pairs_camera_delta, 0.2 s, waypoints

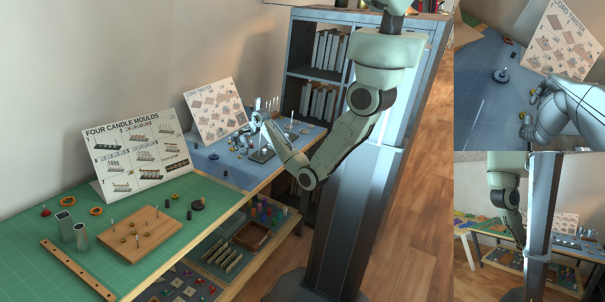R 64 7 1656, -3 88 47, -51 -42 75, 14, tips 23 33 128, 23 79 131, 8 53 89, -13 48 79. Base. Camera 821, 3 -88 -47

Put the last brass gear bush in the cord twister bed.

position x=+0 y=+3 z=+1 rotation rx=+0.1 ry=+0.0 rz=+0.0 thumb thumb_x=+0 thumb_y=+0 thumb_z=+0 index index_x=+0 index_y=+0 index_z=+0 middle middle_x=+0 middle_y=+0 middle_z=+0 ring ring_x=+0 ring_y=+1 ring_z=-1 | base forward=+0 left=+0 turn_left=+0.0
